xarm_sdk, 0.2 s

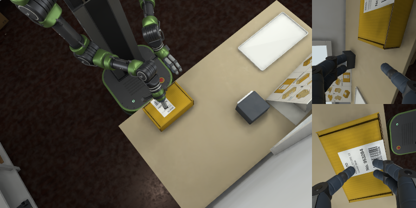R 527 -37 945, 3 -1 -100, -99 12 -3, 34, tips 0 -26 145, 12 25 147, -12 25 147. L 445 117 963, 85 5 -53, -53 -3 -85, 65, tips 0 41 145, 12 -40 147, -12 -41 147. Base. Camera 1005 -177 2334, -33 7 -94, 59 80 -14
right.set_servo_cartesian([526.5, -36.8, 945.1, -178.1, -0.1, -97.1])
right.set_gripper_position(226)
right.move_thumb(0.0, -25.9, 145.3)
right.move_index(11.5, 24.7, 146.5)
right.move_middle(-11.5, 24.8, 146.6)
left.set_servo_cartesian([444.6, 116.7, 962.7, -122.1, 0.0, -86.5])
left.set_gripper_position(436)
left.move_thumb(0.0, 41.4, 145.4)
left.move_index(11.5, -40.0, 146.9)
left.move_middle(-11.5, -40.6, 146.8)
base.move(0.0, 0.0, 0.0)

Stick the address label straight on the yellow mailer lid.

right.set_servo_cartesian([523.9, -31.8, 943.8, -177.3, 0.0, -96.3])
right.set_gripper_position(227)
right.move_thumb(0.0, -25.7, 145.2)
right.move_index(11.5, 24.8, 146.5)
right.move_middle(-11.5, 24.7, 146.8)
left.set_servo_cartesian([444.4, 116.6, 962.6, -122.0, 0.0, -86.5])
left.move_thumb(0.0, 41.5, 145.3)
left.move_index(11.5, -40.3, 146.9)
left.move_middle(-11.5, -41.0, 146.8)
base.move(0.3, 0.0, 0.0)
